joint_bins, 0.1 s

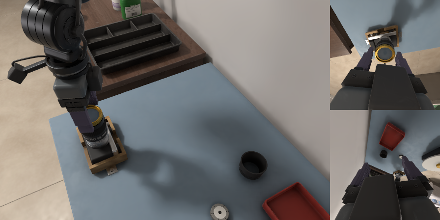R joints 46 39 -51 80 -72 -6 165, 530 -172 218, 7 53 -85, -78 -50 -37, 94. L joints 39 65 -86 128 -65 -42 120, 216 269 143, 0 0 -100, -39 -92 0, 66. Torso joints 590. Base. Camera 212 -117 552, 28 59 -76, 89 -45 -1

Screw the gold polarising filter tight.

128 128 128 128 128 128 128 255 128 128 128 128 128 128 127 129 128 128 128 128
